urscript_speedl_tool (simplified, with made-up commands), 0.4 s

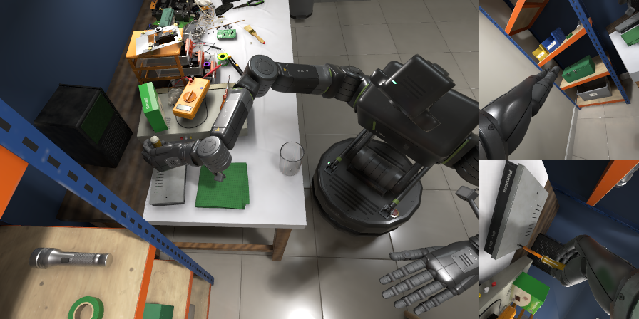R -286 644 433, -54 32 78, -79 11 -60, 14, tips 16 31 124, 22 59 125, 4 60 124, -12 59 121, -27 58 110. L 317 650 80, -39 91 -16, 84 42 34, 30, tips 56 -104 75, 27 -144 97, 5 -154 101, -18 -145 98, -39 -121 88. Camera 1530, -6 86 51, 100 7 0

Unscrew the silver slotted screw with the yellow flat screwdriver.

right: speedl(in_tool([0.000, 0.002, 0.000, 0.58, 0.07, 0.19]), a=5)
right: rq_move(255)
right: set_thumb([0.000, 0.000, 0.000])
right: set_index([0.000, 0.000, 0.000])
right: set_middle([0.000, 0.000, 0.000])
right: set_ring([0.000, 0.000, 0.000])
right: set_little([0.000, 0.000, 0.000])
left: speedl(in_tool([-0.002, 0.001, 0.000, 0.00, 0.00, 0.00]), a=5)
left: rq_move(174)
left: set_thumb([0.000, 0.000, 0.000])
left: set_index([0.000, 0.000, 0.000])
left: set_middle([0.000, 0.000, 0.000])
left: set_ring([0.000, 0.000, 0.000])
left: set_little([0.000, 0.000, 0.000])
